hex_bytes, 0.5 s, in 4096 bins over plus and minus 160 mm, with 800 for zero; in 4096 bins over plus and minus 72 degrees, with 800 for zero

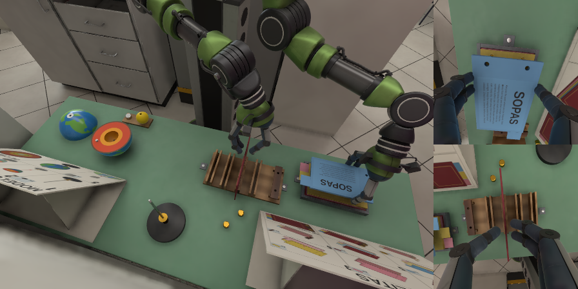R 75 519 330, -10 97 -24, -96 -3 28, 16, tips 0 -17 145, 12 16 146, -12 16 147. L 379 581 255, -3 100 1, -27 0 -96, 98, tips 0 56 145, 12 -58 147, -12 -59 147. Base. Camera 653, -1 83 55, 100 1 0

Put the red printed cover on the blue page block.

7D67FA895800800800F1D80083A7FF8007BC7FF8007AD7FF8217FF8598017F7800575800800800800800800800800800800800800
